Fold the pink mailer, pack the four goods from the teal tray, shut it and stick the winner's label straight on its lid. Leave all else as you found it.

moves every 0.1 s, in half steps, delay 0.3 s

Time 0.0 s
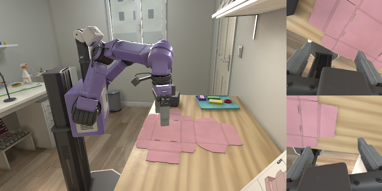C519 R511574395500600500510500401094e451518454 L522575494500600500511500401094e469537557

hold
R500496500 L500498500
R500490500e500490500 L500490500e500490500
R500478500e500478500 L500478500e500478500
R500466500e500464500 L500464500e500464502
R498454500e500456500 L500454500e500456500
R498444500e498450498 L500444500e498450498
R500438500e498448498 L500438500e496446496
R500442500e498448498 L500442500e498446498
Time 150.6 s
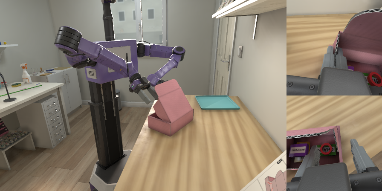C519 R506579460558568455442496419066e420501436 L547588491571531436433499426006e559538584

R498472500503464522500
R500472500503462524500
R500472500504462526500e472490504
R502472502504462526500
R504474502504462526500
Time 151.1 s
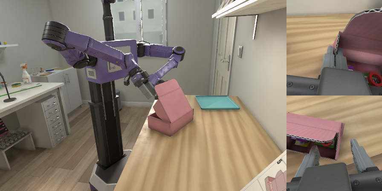C519 R506573460555579473468490406066e409497436 L547588491571531436433499426006e559538584

R508476502501462524500
R510480503501464524500
R512482505503466522500
R516484505503468522500
R518486507503468520500
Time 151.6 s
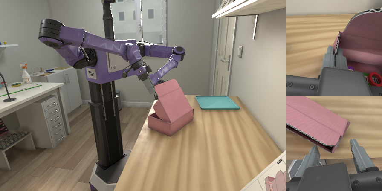C519 R507568460544589489498489401066e408495437 L547588491571531436433499426006e559538584

R522488507503470520500
R525490509503470520500
R531490510501470520500e557508507
R535492510501470520500 L500502500
R539494512503468520500
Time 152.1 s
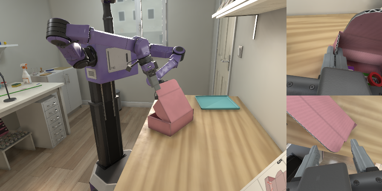C519 R512564462529596502526494404066e416495438 L547588491571531436433499426006e559538584

R541494512503468522500
R541492514503466522500
R543492511503466522500
R541492512503466520500
R541492512503468520500
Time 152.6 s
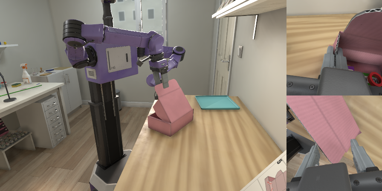C519 R521562465510599509550503414066e432497442 L547588491571531436433499426006e559538584

R541492512503468522500
R543498511501468522500
R535516518501474516500
R524536525501484510500
R500546528e514526501
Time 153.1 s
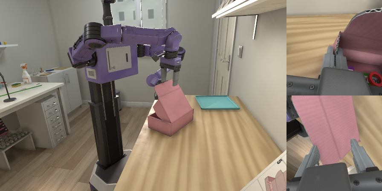C519 R530561467491599512569515430066e450501452 L547588491571531436433499426006e559538584

R480546527500498500500e493514484
R474548526e483510477
R475554522e485510481
R487556513494500492500e489512483
R496550504487500487500
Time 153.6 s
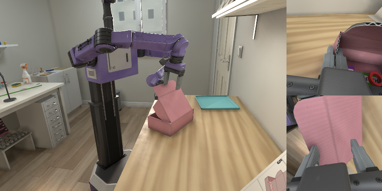C519 R529570473487598512572517433066e454505454 L547589491571530436433499426006e559539584

R500534498487500487500
hold
hold
L500498500
hold
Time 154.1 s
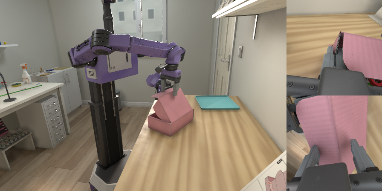C519 R528578474493600506573509432066e452506451 L547589491571531436433499426006e559538584

L500498500500500500516
hold
hold
hold
L498500504
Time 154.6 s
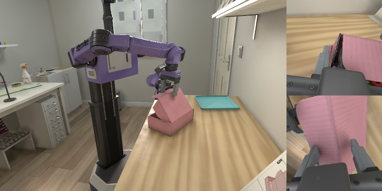C519 R528578475493600506573509432066e452506451 L547588491571531436433499426022e559538584

L485492523500500502500
L477484544504500504500
L485482547511500513500
L502484538519500521500
L516490527524500527500
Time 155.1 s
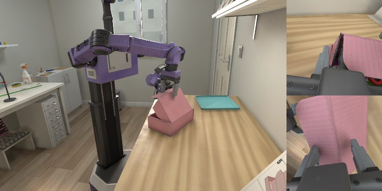C519 R528578475493600506573509432067e452506451 L545587495570532436433499426022e560538586

L521490521526500526500
R502504496 L521492515526502524500
L523494511525506522500
L522496505525510518500
L522496501525514514500
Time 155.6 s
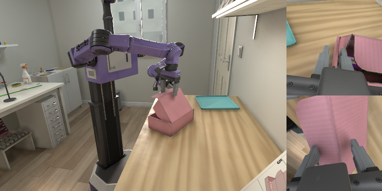C519 R528578475493600506573509432067e452506451 L547584502562554443433499426022e561529597

L522498495525518511500
L522500493522524507500
L523502489522528505500
L523504485520530503500
L523504483520532501500
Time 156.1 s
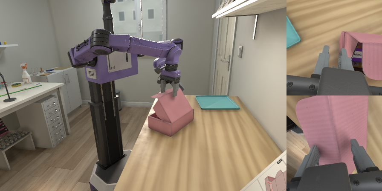C519 R528578475493600506573509432067e452506451 L552584502549570449424505435022e560523603

L523504483520532501500
L523502483520532501500e500496496
L523504483520532501500
L523506483520532501500
L523506481520532501500
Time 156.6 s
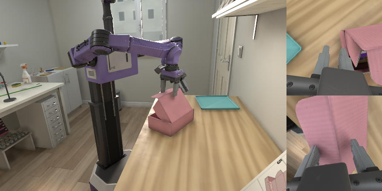C519 R528578475493600506573509433067e452506451 L557584498536579450411513456022e559520604

L521508481520532501500
L519510479520534501500
L519510479520534501500
L521510477520532501500
L520510475520532501500
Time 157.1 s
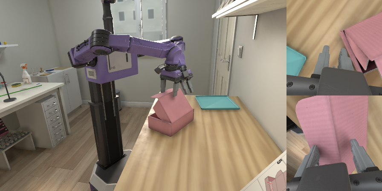C519 R528578475493600506573509433067e452506451 L562586494523587456403517482022e560519599

L520512475520532501500
L518514475520532501500
L518516473520532501500e499514446
L518518469522534501500
L520518465522538501500
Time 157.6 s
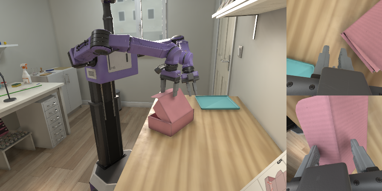C519 R528578475493600506573509433067e452506451 L566588489512593466402517510022e560518590

L518520461524538501500
L514522459522538501500
L507522457522534501500
L500522460518532499500
L491520458516526499500
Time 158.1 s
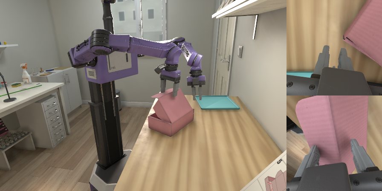C519 R528578475493600506573509433067e452506451 L570593480503598482410510543022e558521573

L485522459514524499500
L477522457512518499500
L469522454510516499500
Re500498500 L457526445510516499500e452530429
R502504498 L444530437508516500500
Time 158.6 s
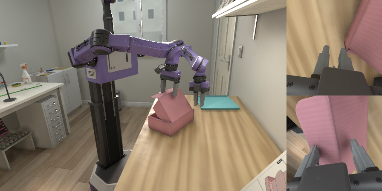C519 R528578475493600506573509433067e452506451 L568597472500600493419504559022e551526556

R500520498496500494500 L443536445508512500500
R500536498489500489500 L450534461506508500500
R500548498485500483500 L463532482
R500550500483500481500e489506489 L472530496500502500500
R502550500483502481500e491506491 L478524501
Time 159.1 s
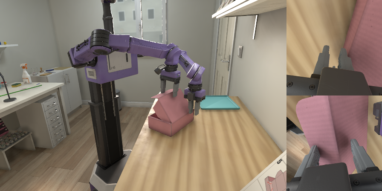C519 R528582475497600503574504432067e452506451 L556605460500600500426500568022e539532541

R504550498483500481500e496510492
R502550498485500483500
R498548502489500487500
R492548506493500490500
R492544506
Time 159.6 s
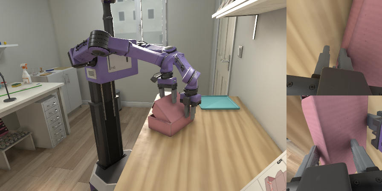C519 R528592475509599492573488433067e450508449 L553607460501600500427500568021e538533540

R492534504498500498500
hold
hold
hold
hold
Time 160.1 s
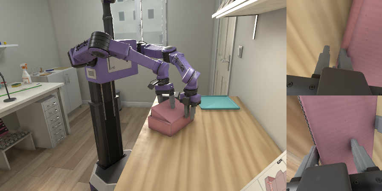C519 R526599476514598488572482433067e451509449 L553607460501600500427500568021e538533540

hold
R498512500513500513516 L517494511
R492518504524500525500 L538482524
R492524506530500534500e518554501 L558472533
R494526506528500532500 L556470533
R496522504521500523500 L537480522
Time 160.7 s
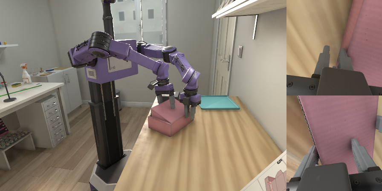C519 R526600476508599494573490432083e452511449 L556606461500600500427500568022e540532542

hold
hold
R498508502
L502502500
hold
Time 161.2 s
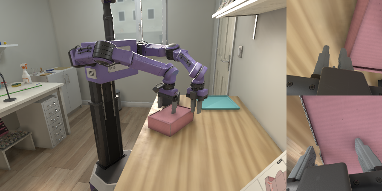C519 R525603477494600507573509432084e454518449 L563602466500600500427500568022e544530545

R498508502502500504500
L502502500
L504504500
hold
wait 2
R498472498502500502460 L500468500500500498515e509486509
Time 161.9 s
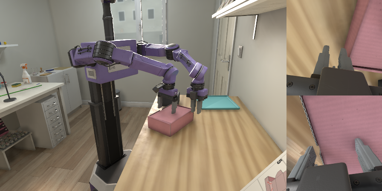C519 R525603477494600506573509432083e454518450 L563603466500600500427500568022e543530545

R495436490502500502460 L498440502498500496500e517472523
R492416464500500500460 L493432512491498487500e535454548
R486420439498500498460 L482452525485494477500
R481436417496500496460 L474478534478492469500
R482442407496500494486 L472490536476492467500
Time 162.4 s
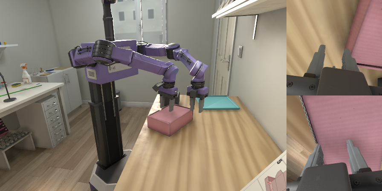C519 R525595475494600506573509432043e452513448 L563595466503600498426504568037e546526549

R482444403496500494500e452482473 L472498534478494467500
R482444403494500494500e452486475 L472498536478494469500
R482444403494500494500e455488479 L472498536478494469500
R482446409494500494500e461486482 L472494536476492467500
R488464439e475492489 L472496536478492467500
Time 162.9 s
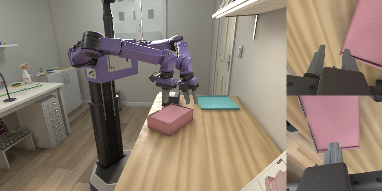C519 R521582457497600504573504432000e441507442 L558592473526595483427531561037e554516563

R494482470 L472494536476492467500
L474494538478492467500
L472494538476492467500
L472492538476492465500
L470492538476492465500e491500477
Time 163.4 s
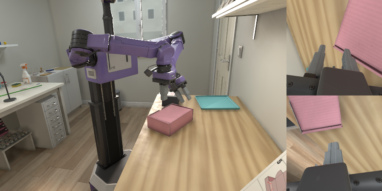C519 R518574442500600501573500432000e435505440 L552591481550581469435559549037e554510568

L472492538478492465500
L472492538478492467500
L472492538476492467500
L470490540476492467500e479520451
L470490540476492465500e477528445
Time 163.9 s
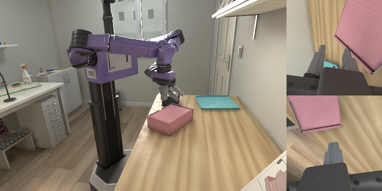C519 R518574442500600500573500432000e435505440 L546589490571558460452581533037e552509563

L472490536478492467500e477530447
L479492523485494477500e482524461
Le491512481
hold
hold
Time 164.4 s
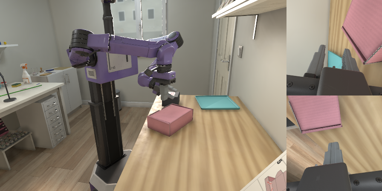C519 R518574442500600500573500432000e435505440 L539587499585531456473595515037e547514552

hold
hold
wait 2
L498498500
hold
hold
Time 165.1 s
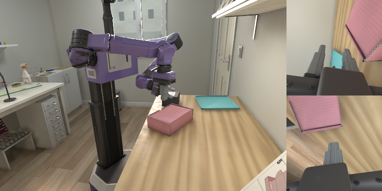C519 R518574442500600500573500432000e435505440 L538586499586528457475596513037e547515551

hold
B499500499
B491500495
B477500488
B461501478
R488492507 B450501471
B444502468
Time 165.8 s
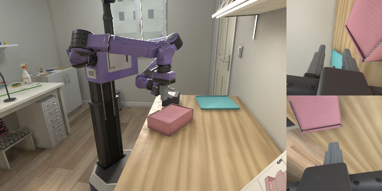C519 R517574443500600501573501431000e431505442 L537587499585528456475596513037e544515552

L494496502 B443502469
L502502498 B449501472
B461501481
L506504498 B478500488
R508504496 B491500499
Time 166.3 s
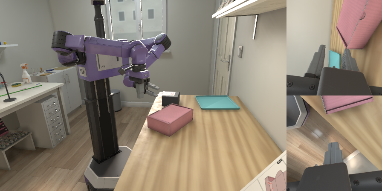C519 R484573454500600500565500424000e399505462 L510586508581527447477596515037e523515560

R508506494 B495500516
B490500534
R502500506 L502500506 B483499551
R499492512 L499494514 B478499563
R499492512 B476499568
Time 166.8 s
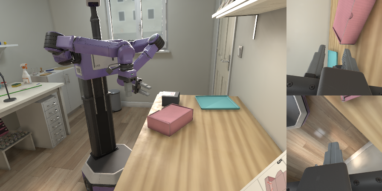C519 R478574460500600501565500424000e397505468 L505587514580528447477596516037e519515568

B477499565
B480499557
B485499542
L500500496 B492500523
R498500498
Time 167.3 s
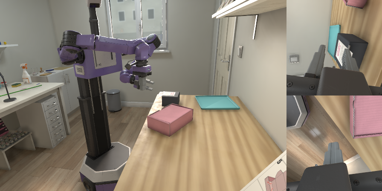C519 R496573488500600500580500440000e416505477 L510586547590528466474596510037e512515601

R498502494 L500502494
hold
hold
hold
hold
